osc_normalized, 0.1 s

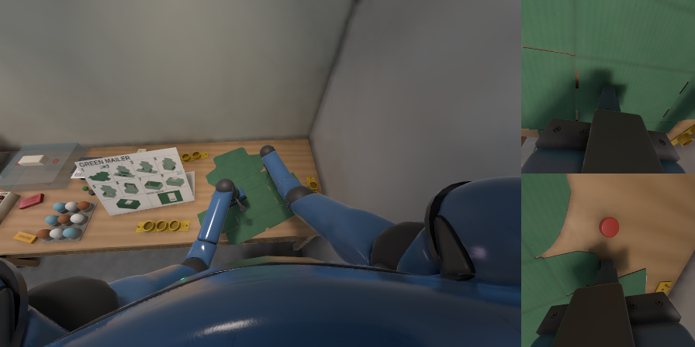R 620 -187 14, 10 -30 -95, 29 -90 31, 0. L 455 38 18, 6 -20 -98, 30 -93 21, 0. Base. Camera 98 -10 868, 52 -8 -85, -15 -99 0

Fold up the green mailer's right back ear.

[-0.004, 0.005, 0.002, 0.000, 0.000, 0.000, 1.00, 0.002, 0.002, -0.009, 0.000, 0.000, 0.000, 0.99, 0.000, 0.000, 0.000]
